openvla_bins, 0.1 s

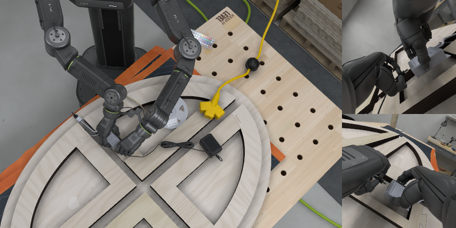R -226 103 1641, 18 58 79, -68 66 -33, 34, tips 13 15 105, 20 62 105, 6 62 105, -9 36 47, -18 35 42. L -190 147 1630, -38 61 70, 64 -38 67, 0, tips 17 -30 90, 17 -46 92, 6 -38 53, -9 -36 47, -18 -35 43. Camera 1643, 6 -38 -92

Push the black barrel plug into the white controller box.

128 128 128 128 128 128 59 128 128 128 128 128 128 128 128 128 128 128 128 128 128 128 127 127 128 126 126 125 0 128 128 128 128 128 128 128 128 128 128 128 128 128 128 128
